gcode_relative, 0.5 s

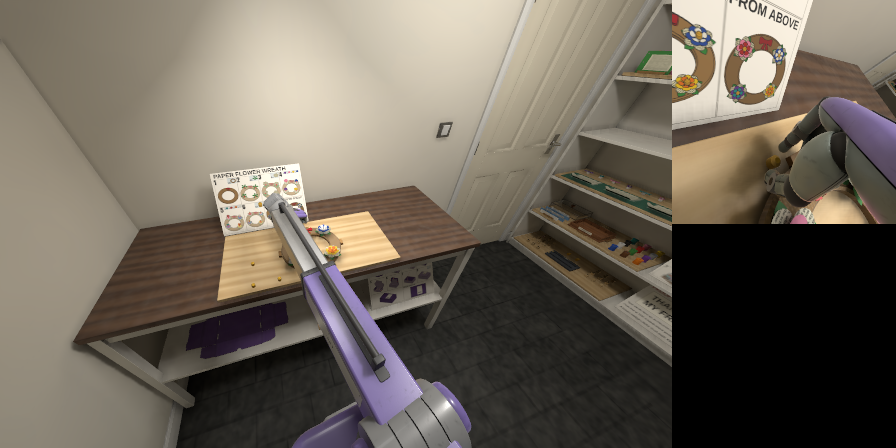R 893 -14 41, 0 0 -100, 49 -87 0, 10, tips 15 27 122, 15 68 123, 6 36 87, -9 31 78, -19 32 70. Base. Camera 36 138 735, 72 -30 -62, -38 -92 0

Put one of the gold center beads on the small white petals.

G91 G1 X0.2 Y-0.7 Z-4.2 A0.0 B0.0 C0.0 S2.7
M100 (thumb) -0.1 6.1 0.0
M100 (index) 0.8 -5.6 -1.0
